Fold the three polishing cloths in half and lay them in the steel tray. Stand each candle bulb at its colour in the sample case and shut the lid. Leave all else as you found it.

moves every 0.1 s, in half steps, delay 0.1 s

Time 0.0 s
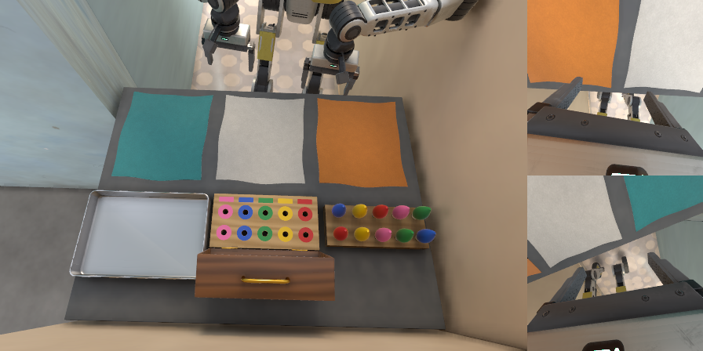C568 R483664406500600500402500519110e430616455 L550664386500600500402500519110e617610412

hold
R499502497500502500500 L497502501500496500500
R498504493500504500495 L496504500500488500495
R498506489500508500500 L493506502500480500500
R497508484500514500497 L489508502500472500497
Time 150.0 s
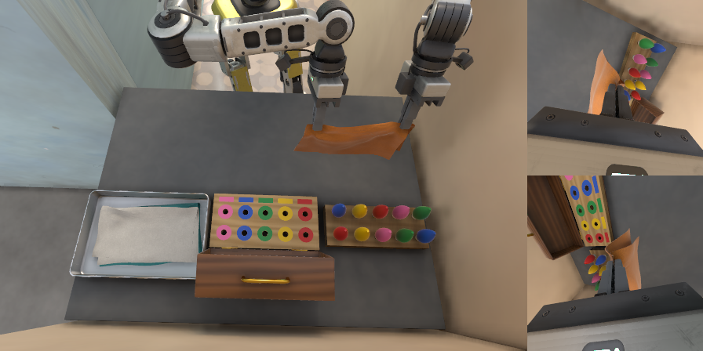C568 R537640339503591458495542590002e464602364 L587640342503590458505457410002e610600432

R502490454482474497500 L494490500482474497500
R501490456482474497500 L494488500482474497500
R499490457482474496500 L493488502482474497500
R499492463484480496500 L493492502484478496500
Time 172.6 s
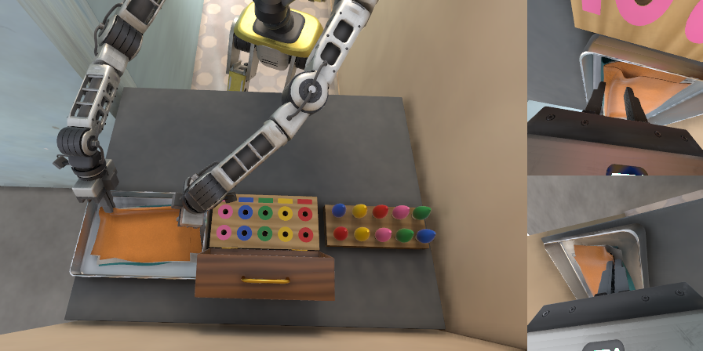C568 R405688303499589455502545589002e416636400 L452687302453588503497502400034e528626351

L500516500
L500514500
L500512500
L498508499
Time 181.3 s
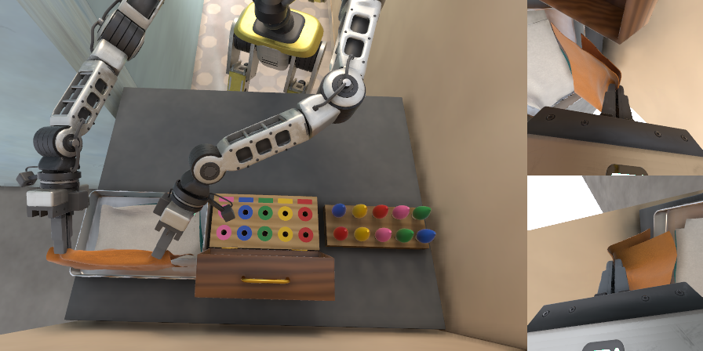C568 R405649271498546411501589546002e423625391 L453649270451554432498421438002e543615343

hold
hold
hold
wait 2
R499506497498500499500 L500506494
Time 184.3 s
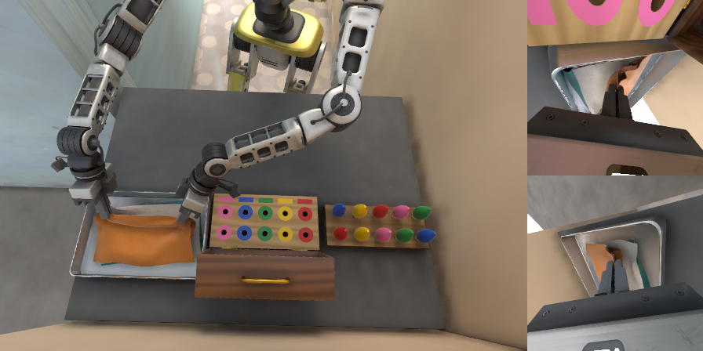C568 R405685299499585447502553585002e416636400 L453684297452576456498449414002e547630346

R501512522511500500500 L501514522508500501500
R500508511506500500500 L500506511504500500500
L501502503
hold
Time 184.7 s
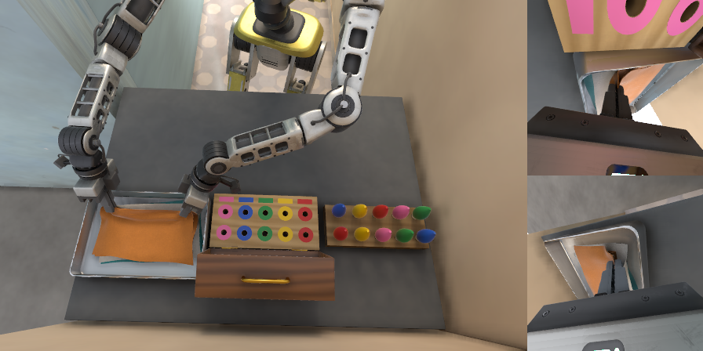C568 R406688304499589455502545589002e416636400 L454687301452578461498455411002e547631346

hold
hold
R500502506 L500502506
R500504511500500500514 L500506511500500500514
R500504511 L501504509
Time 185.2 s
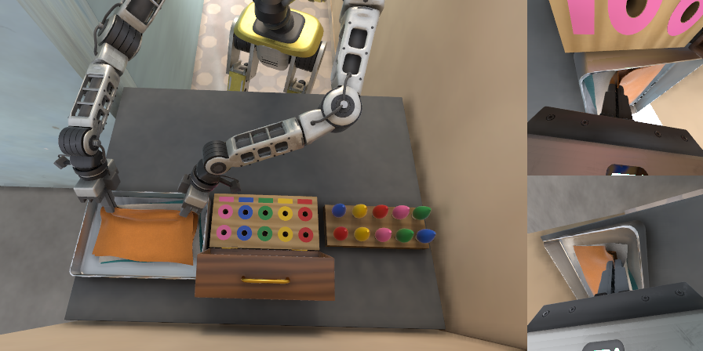C568 R406688304499589455502545589002e415636400 L454687302452579461498455411002e547631346

L500502504500500500511
R500500504 L500498504
R500496506 L500496506
R499488508502500501500 L500488506502500501500
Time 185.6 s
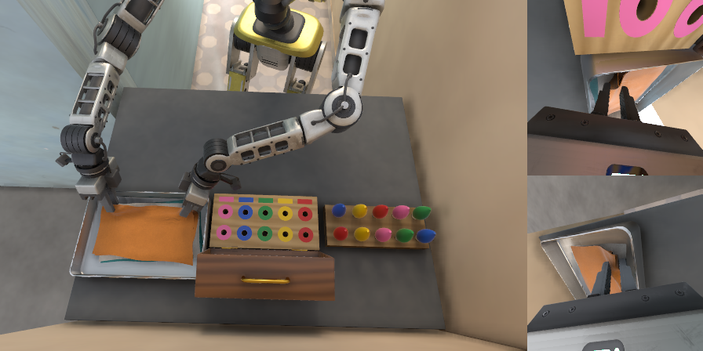C568 R406688305499589455502545589016e414637402 L454688303452579461498455411018e548632346

R500480506504500500504 L500480506504500500500
R500470506506500500500 L500470506506500500500
R500462506509500499508 L499462508509500499506
R500456506511500500500 L500454506511500500500
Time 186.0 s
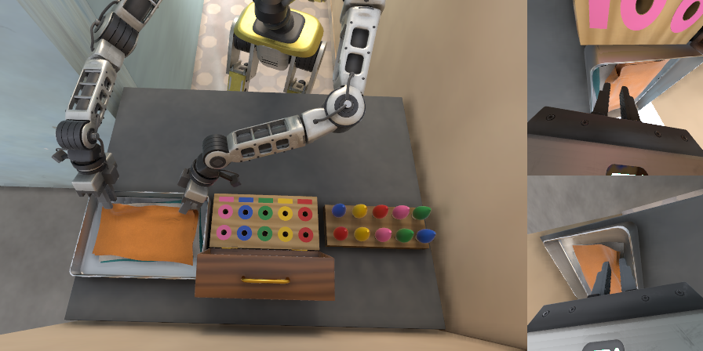C568 R406684307499590457502543590016e412636402 L454684305452580464498457410018e549630345

R502454507513500500512 L500452506513500500504
R502460507513500500500 L500460506513500500500
R500470506511500500500 L500470506511500500500
R500484504 L501484503
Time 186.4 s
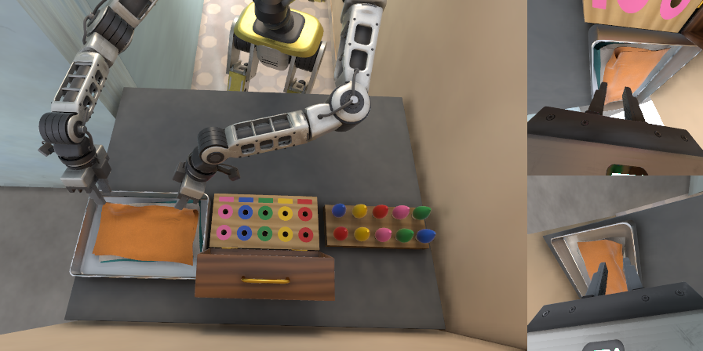C568 R406675308499594465502535594028e412630399 L454674306452582471498466406028e549625344

hold
hold
hold
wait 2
R500498500 L500498500
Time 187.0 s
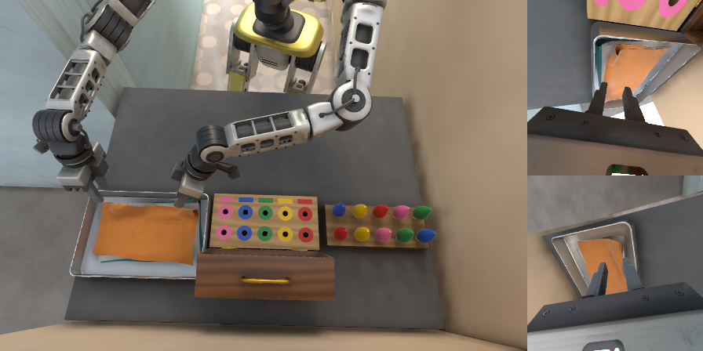C568 R406673309499595467502533595028e413628398 L454672307452583473498468405028e549624343

R500496500 L500496500
R500494500e505496498 L500494500e498488499
R500494500e503496497 L500494500
R500496500e501494498 L498494499
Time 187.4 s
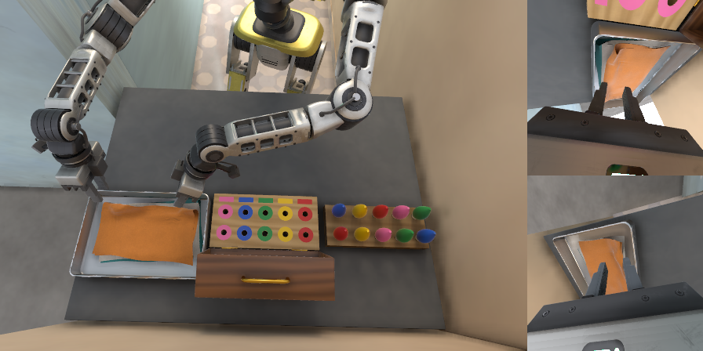C568 R406671309499595467502533595028e413628398 L454671306452583473498468405028e549623343

R498496499
L500496500
hold
hold
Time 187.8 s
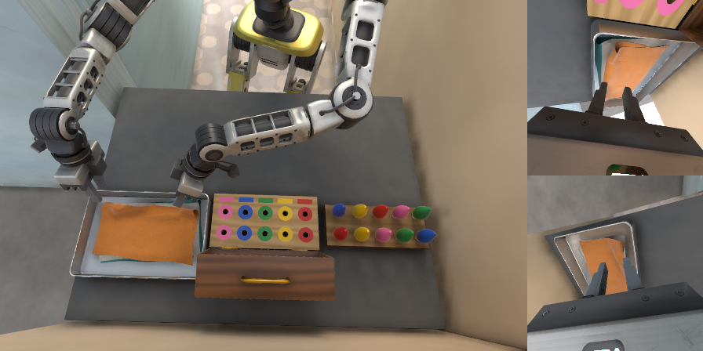C568 R406671309499595467502533595028e413627398 L454671307452583473498468405028e549622343

hold
L515492501500504494500
L532484501501506485500
L551476502504508478500
L565472503504510472503
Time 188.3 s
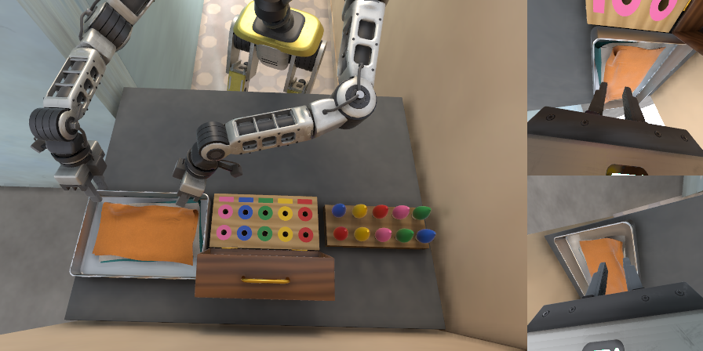C568 R406671309499595467502533595028e413627398 L457669307455586474494468405028e551620343

L574470502503512469500
L576472502503512469500
L578476503503512469500
L578478501503512469500
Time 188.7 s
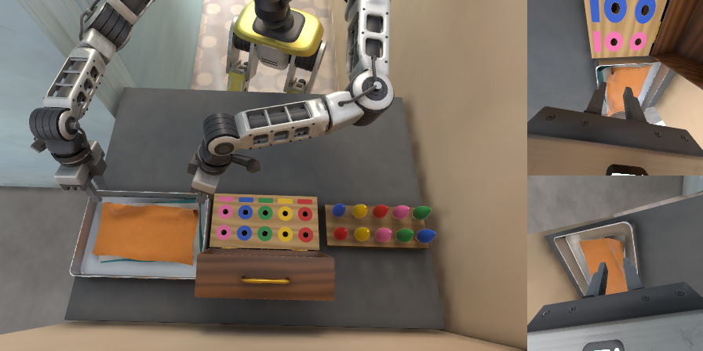C568 R406671309499595467502533595028e413627398 L472663307473594479480473406031e556613341

L579480499505512470500
L580482498505512470504
L582486496504510467500
L582488498503510469504
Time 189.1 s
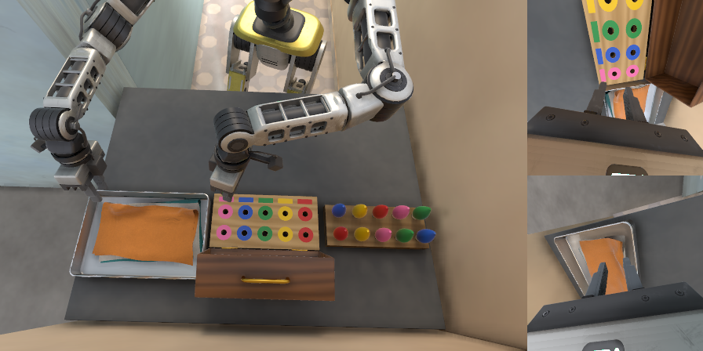C568 R406671309499595467502533595028e413627398 L490658307493598483466481408033e562607340

L582488496503512469500
L585490495503512469500
L583494495503512469500
L585496495504512472500
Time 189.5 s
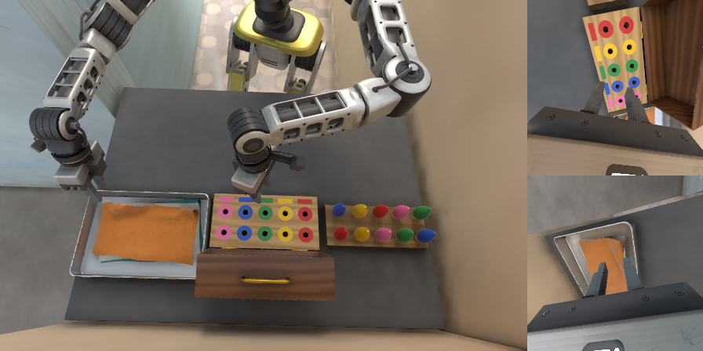C568 R406671309499595467502533595028e413627398 L508656306515598484455492411037e568603340

L586500493503516482500
L586502491500520494503
L591506489500520500500
L592508487500522500500
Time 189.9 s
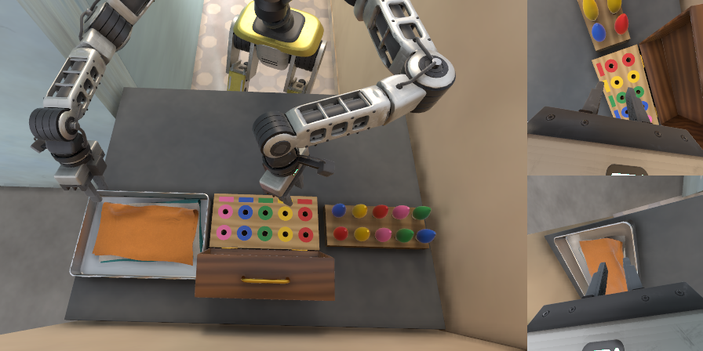C568 R406671309499595467502533595028e413627398 L527655305526595483444500417040e579602342

L590514488500522500500
L584516491500522500500
L576522492500518500500
L562528495500516500500
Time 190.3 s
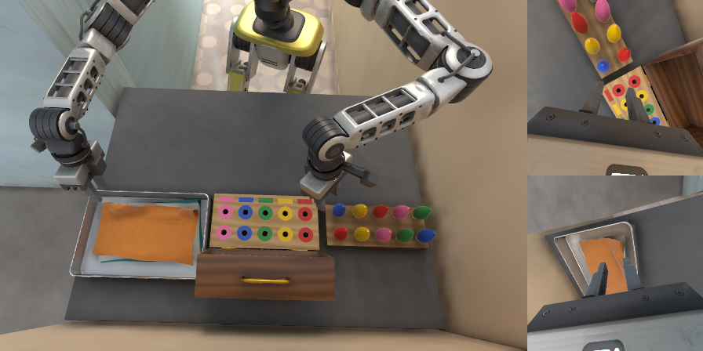C568 R406671309499595467502533595028e413627398 L546658302522595479431500428040e597603349

L544536497
L528538500
L513524500
L502508501
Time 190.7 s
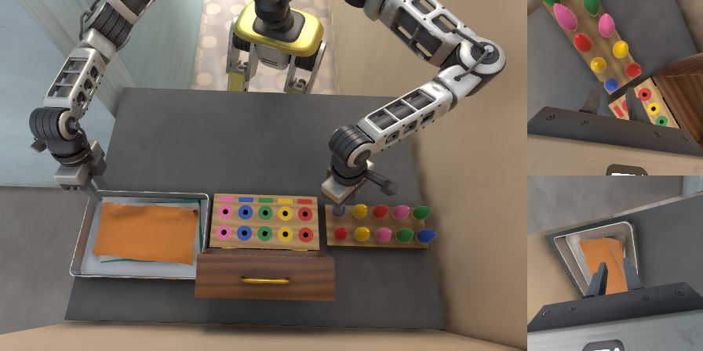C568 R406671309499595467502533595028e413627398 L557665301521595477426500433040e605606354

hold
hold
L500510500
L500520500
L500534500
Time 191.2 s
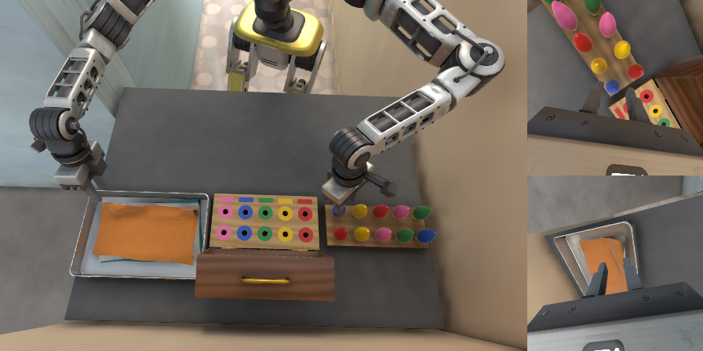C568 R406671309499595467502533595028e413627398 L557667301521595477426500433040e605606354

L500542500
L500546500
L500544500
L500536500
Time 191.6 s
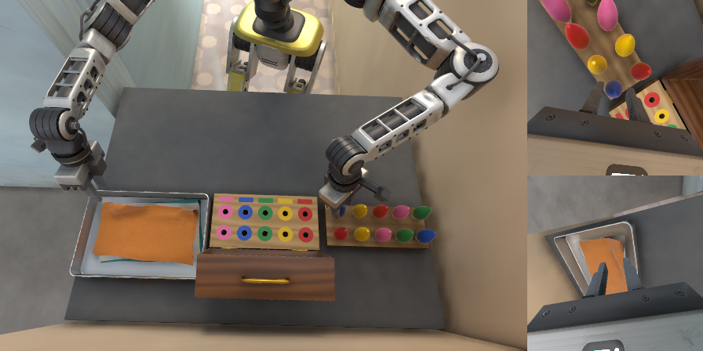C568 R406671309499595467502533595028e413627398 L557675302521595477426500432040e604609353

L502524501e498502499
L500512500e495496496
L500504500
hold
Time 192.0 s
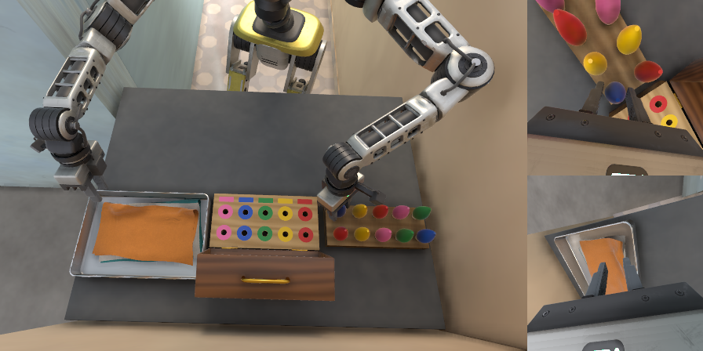C568 R406671309499595467502533595028e413627398 L557681302521595477426500432040e603610353

hold
R500500500 L500500500500500500497
hold
L500500500500500500497
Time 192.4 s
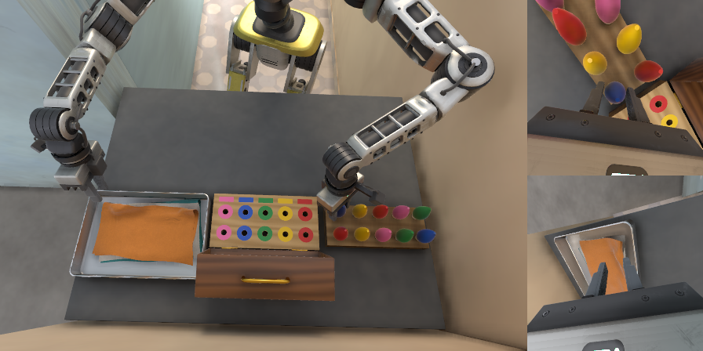C568 R406671309499595467502533595028e413627398 L557681302521595477426500432037e603610353

hold
L500500500500500500497
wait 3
L500492500
L500482500
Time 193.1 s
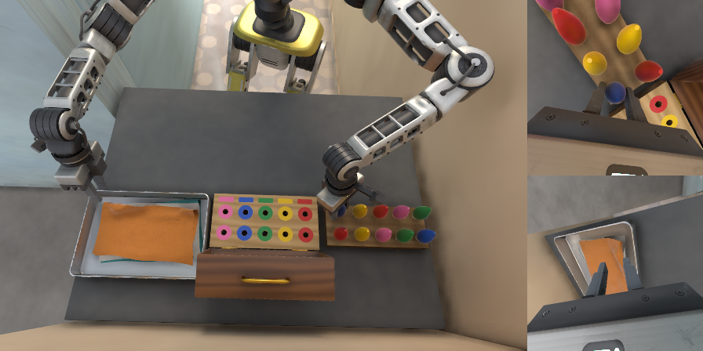C568 R406671309499595467502533595028e413627398 L557681302521595477426500432033e603610353

L500474500
L500472500
L500472500
L498472499
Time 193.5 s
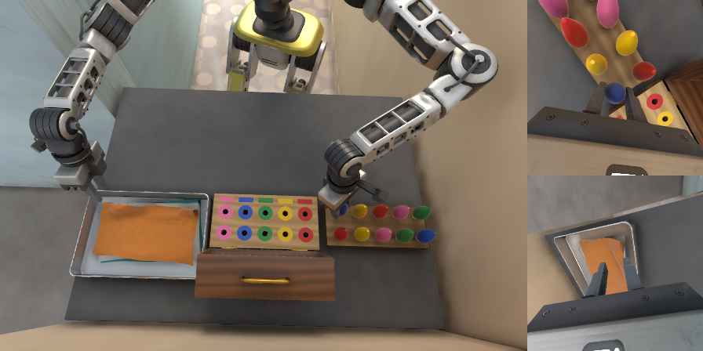C568 R406671309499595467502533595028e413627398 L557677302521595477426500432033e604609353

L487470500
L470470500
L450474503
L435480502
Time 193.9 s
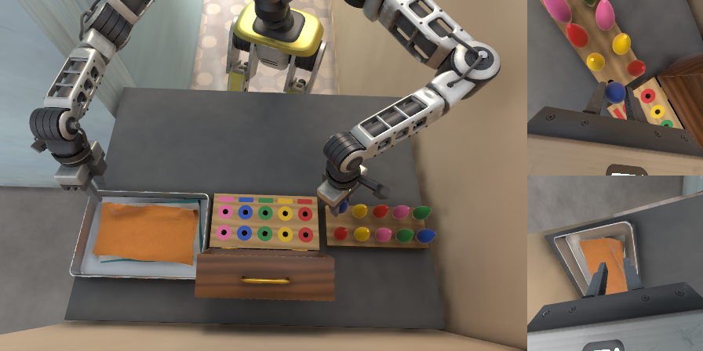C568 R406671309499595467502533595028e413627398 L554670302521595477426500433033e603607352

L425490500
L419498500
L417500499
L415500498
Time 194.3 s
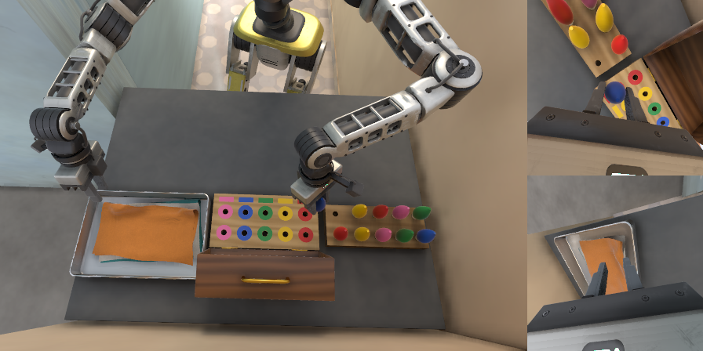C568 R406671309499595467502533595028e413627398 L538668302521595477426500432033e591607346

L415500498
L413500498
L415500500500502500500
L416502501
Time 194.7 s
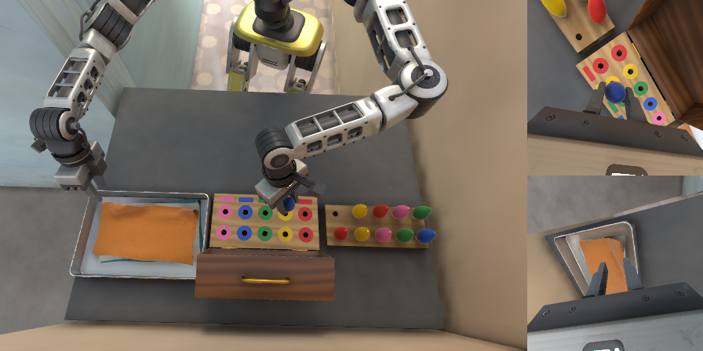C568 R406671309499595467502533595028e413627398 L520667301521595477426500432033e575608341

L418508502
L423514501
L438516500
L457516501
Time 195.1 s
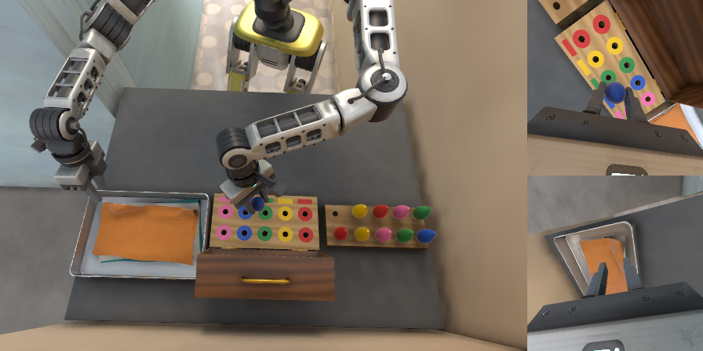C568 R406671309499595467502533595028e413627398 L502669302521595477426500433033e557609340

L478510501
L494504500
hold
hold
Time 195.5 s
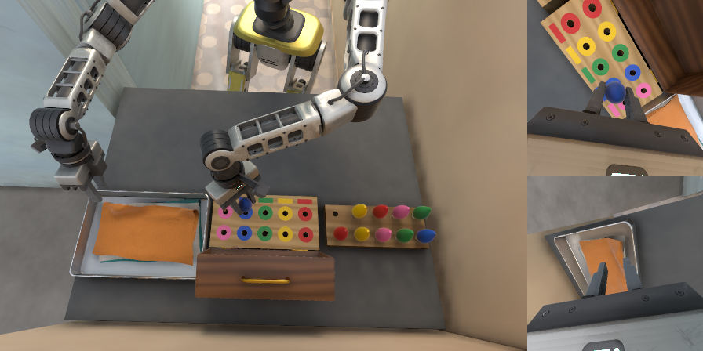C568 R406671309499595467502533595028e413627398 L496671302521595477426500433033e551610341

L499508497
L497516497
L497520497
L500518500
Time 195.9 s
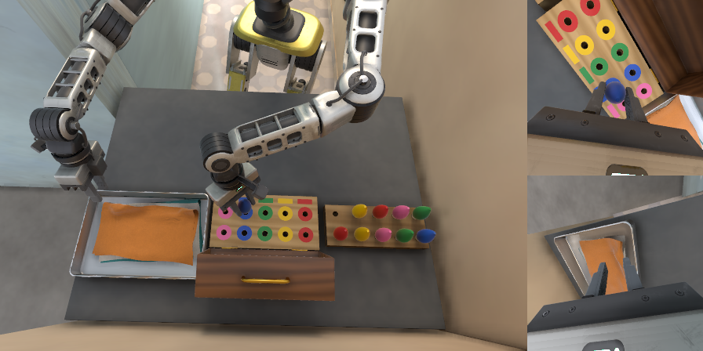C568 R406671309499595467502533595028e413627398 L495674302521595477426500433033e550611341

L500512500
hold
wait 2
L500502500
L501506503
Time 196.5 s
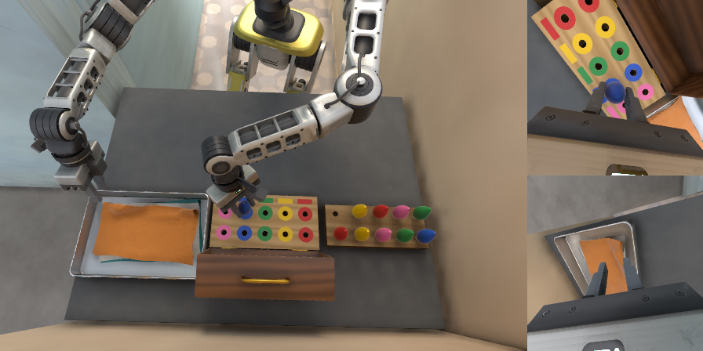C568 R406671309499595467502533595028e413627398 L495676302521595477426500433033e550613341

L501510503
L500512500
L500512500
L500514500
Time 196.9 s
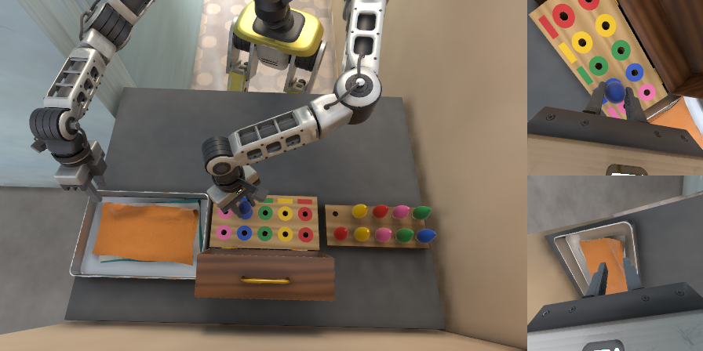C568 R406671309499595467502533595028e413627398 L496678302521595477426500433033e550613341

L500512500
L500508500
L500504500
hold
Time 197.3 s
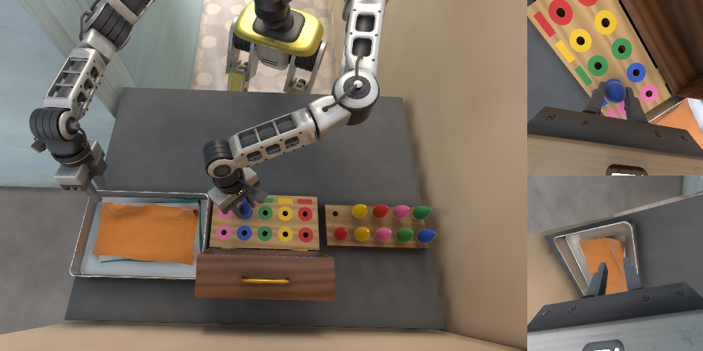C568 R406671309499595467502533595028e413627398 L496680302521595477426500433033e550615342

hold
L500500500500500500508
hold
hold
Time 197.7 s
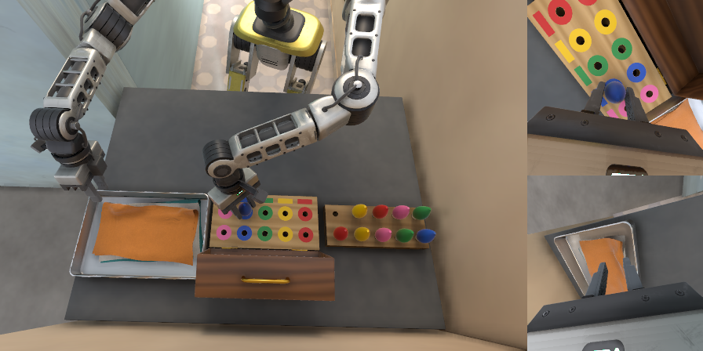C568 R406671309499595467502533595028e413627398 L496680302521595477426500433041e550615342

hold
hold
L500488500
L500472500
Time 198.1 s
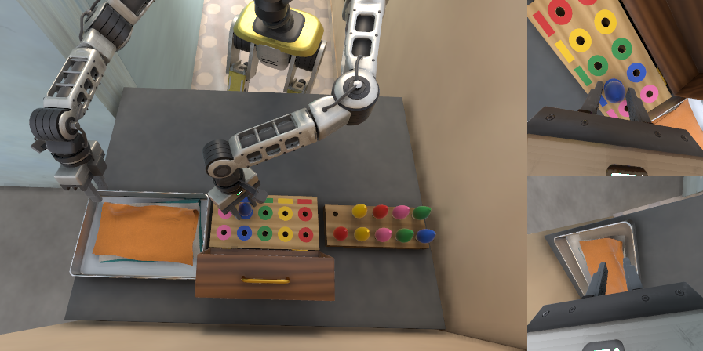C568 R406671309499595467502533595028e413627398 L496680302521595477426500433041e550615342

L500456500
L503446499
L510438495
L521436495
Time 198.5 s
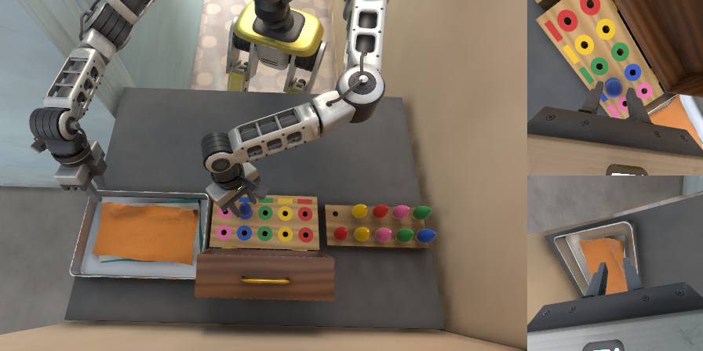C568 R406671309499595467502533595028e413627398 L496672302521595477426500433041e551610341

L537452492
L549472488
L561484484
L570488483
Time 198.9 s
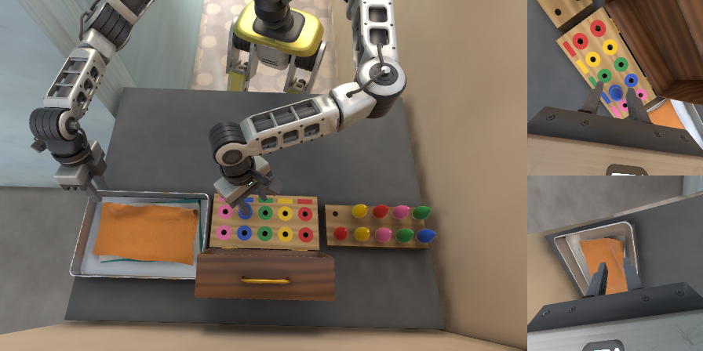C568 R406671309499595467502533595028e413627398 L503661300521595477426500433041e558605340

L577490482
L578492480
L578496480
L575500481
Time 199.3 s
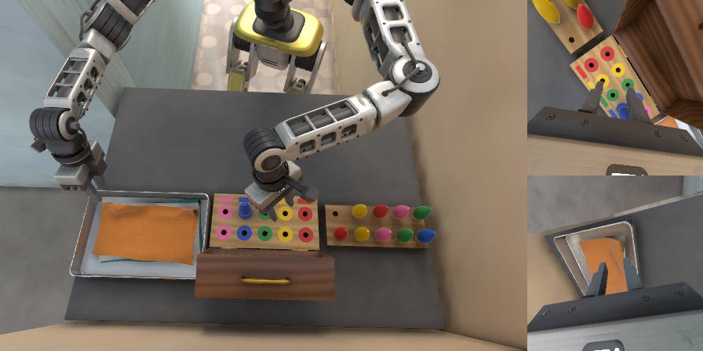C568 R406671309499595467502533595028e413627398 L519659296521595477426500433041e572604341

L577502482
L577502482
L577506482
L575508481
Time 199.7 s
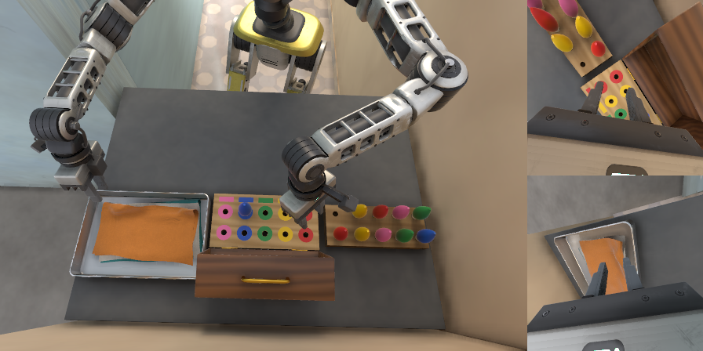C568 R406671309499595467502533595028e413627398 L536659292521595477426500433041e585604344

L570512483
L561516484
L550530486
L540542491
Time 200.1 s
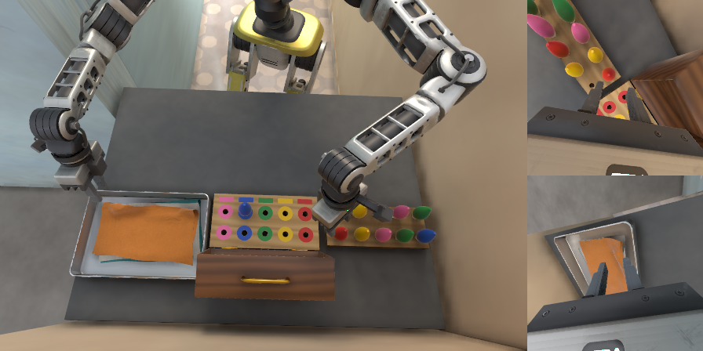C568 R406671309499595467502533595028e413627398 L551662288521595477426500433041e594605347

L523530496
L507510498
hold
hold
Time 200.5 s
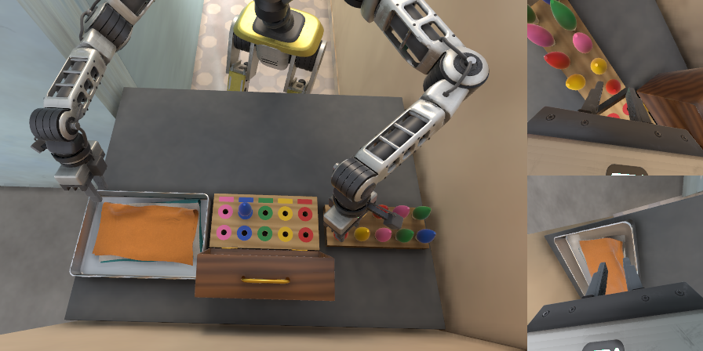C568 R406671309499595467502533595028e413627398 L557667286521595477426500433041e597607349

hold
hold
L500508500
L500518500
L500532500
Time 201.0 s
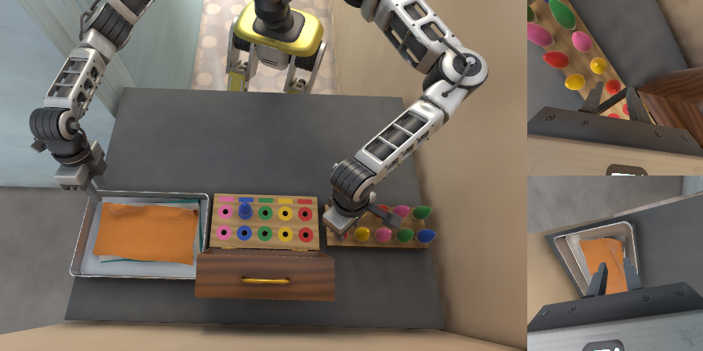C568 R406671309499595467502533595028e413627398 L557669287521595477426500433041e597607349

L498538499
L500542500
L501540498
L501532498
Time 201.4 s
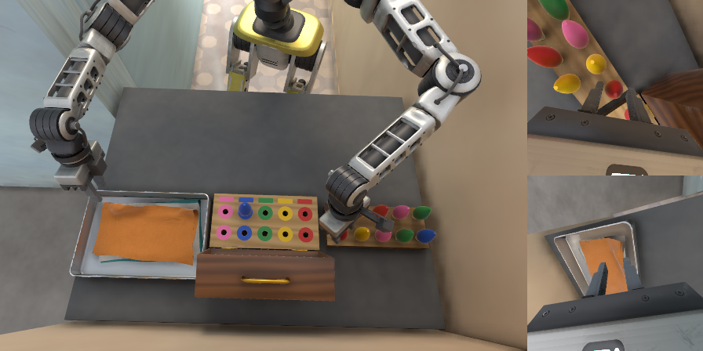C568 R406671309499595467502533595028e413627398 L556677286521595477426500433041e596610348

L500524500
L499512502
hold
L500500500
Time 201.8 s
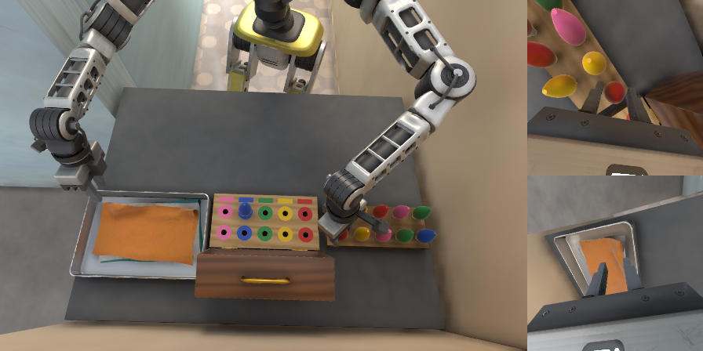C568 R406671309499595467502533595028e413627398 L556681286521595477426500433041e595612348

L500500500500500500497
hold
L500500500500500500497
hold
L500500500500500500497
